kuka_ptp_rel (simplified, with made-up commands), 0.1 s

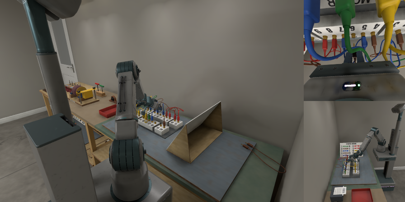R joints -48 44 -10 95 -90 28 124, 650 358 112, 80 -3 -60, 3 100 -1, 12. Torso joints 488. Base. Camera -219 -409 629, 67 65 -36, 69 -72 -4

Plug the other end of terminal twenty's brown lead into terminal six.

PTP_REL {A1 0.00, A2 0.10, A3 -0.11, A4 0.14, A5 -0.44, A6 -0.12, A7 0.52}
GRIP(0.0)
